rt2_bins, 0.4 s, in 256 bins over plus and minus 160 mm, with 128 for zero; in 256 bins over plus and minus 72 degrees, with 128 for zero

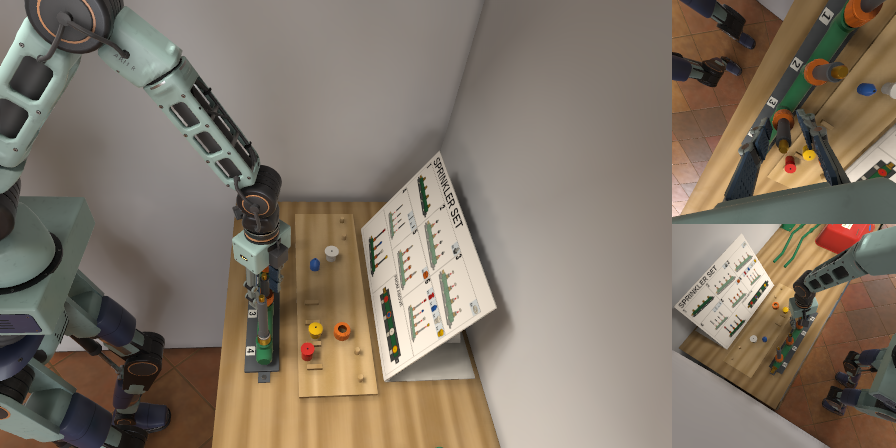R 459 22 90, 0 0 -100, 66 75 0, 45. Base. Camera 507 -563 912, 10 69 -72, 100 -6 8

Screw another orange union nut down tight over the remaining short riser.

0 128 128 128 128 128 129 249 128 128 128
